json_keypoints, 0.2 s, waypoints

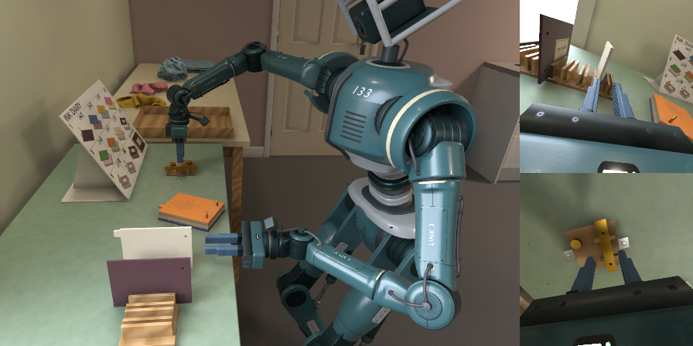R 492 -402 63, 1 0 -100, 15 99 0, 40. L 468 102 64, 98 -18 1, -18 -97 15, 22. Base. Camera 572 801 604, -26 -86 -45, -96 26 5
{"right": {"points": [490.4, -402.5, 182.8, 487.3, -432.3, 62.7, 496.1, -372.5, 62.9]}, "left": {"points": [349.9, 124.0, 63.8, 464.1, 81.6, 67.6, 471.8, 122.9, 61.4]}, "base": [0.0, 0.0, 0.000]}

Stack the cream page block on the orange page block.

{"right": {"points": [490.5, -402.5, 182.8, 487.3, -432.2, 62.8, 496.1, -372.4, 62.9]}, "left": {"points": [356.2, 127.6, 62.9, 471.6, 88.4, 64.3, 478.0, 130.4, 62.4]}}
